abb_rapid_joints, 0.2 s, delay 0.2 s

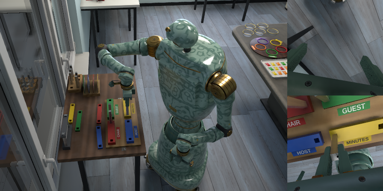R joints 89 47 -82 134 123 -117 -20, 368 -164 905, 1 0 -100, -57 -82 0, 13. L joints -3 9 -8 124 60 -139 76, 317 234 685, 0 0 -100, -18 98 0, 110. Torso joints 257. Base. Camera 1097 776 2029, -50 -55 -67, -75 66 2
T_ROB_R: MoveAbsJ [88.8,46.7,-81.5,133.9,122.6,-117.3,-19.6], vmax, fine, tool0;
T_ROB_R: g_MoveTo 13.3;
T_ROB_L: MoveAbsJ [-3.4,9.2,-7.6,124.4,60.4,-139.1,75.5], vmax, fine, tool0;
T_ROB_L: g_MoveTo 110.0;
Set_torso [257.3];
Set_base [0.0,0.0,0.0];

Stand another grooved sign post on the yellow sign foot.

T_ROB_R: MoveAbsJ [85.3,46.6,-82.1,133.4,118.0,-116.2,-20.9], vmax, fine, tool0;
T_ROB_R: g_MoveTo 0.3;
T_ROB_L: MoveAbsJ [-3.2,9.1,-7.5,124.3,60.5,-139.4,75.6], vmax, fine, tool0;
